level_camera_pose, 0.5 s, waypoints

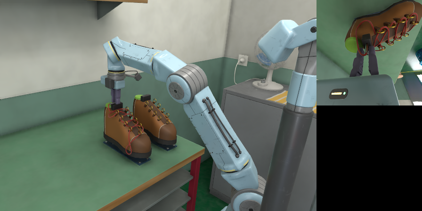R -144 360 982, 1 100 0, 72 0 -69, 13. Base. Camera 563, 2 36 93, 100 -5 0
R464590495501600500572500431013 B500500500

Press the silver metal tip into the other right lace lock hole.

R463590493508599509573500431013
